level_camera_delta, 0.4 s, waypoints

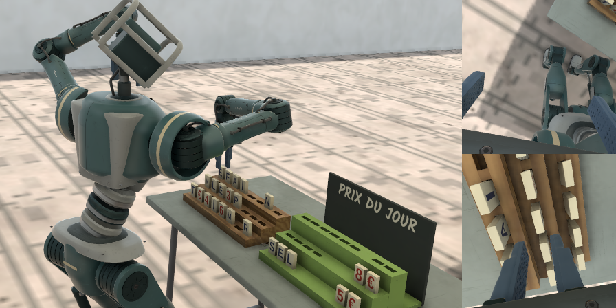R 3 681 2003, -1 100 0, -86 -1 -51, 25. L -327 412 2051, 0 100 1, 75 0 -66, 110. Base. Camera 846, 1 31 95, 100 -4 0

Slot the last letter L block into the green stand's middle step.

R477560539501500499500 L501500500499500500500 B500500500
